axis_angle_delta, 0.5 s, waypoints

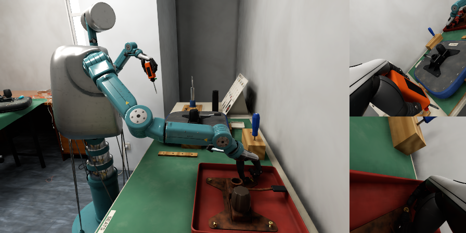R 513 -640 17, 5 -31 -95, 100 6 3, 8, tips 17 30 106, 18 64 108, 6 44 74. L 415 253 347, 15 -15 -98, -69 69 -21, 36, tips 16 -22 124, 21 -73 126, 4 -74 125. Base. Camera 28 -1122 492, 35 88 -32, 92 -39 -5

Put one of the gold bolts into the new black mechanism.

right position: -0.1 -0.1 -0.2; gripper: 0.0; thumb: 0.0 0.5 0.0; index: 0.1 -0.9 0.0; middle: 0.0 0.0 0.0
left position: 0.0 0.0 0.1; gripper: 2.1; thumb: 0.3 -3.0 -1.0; index: -0.1 2.2 -0.6; middle: 0.0 0.8 -0.2
base: 0.0 0.0 0.0
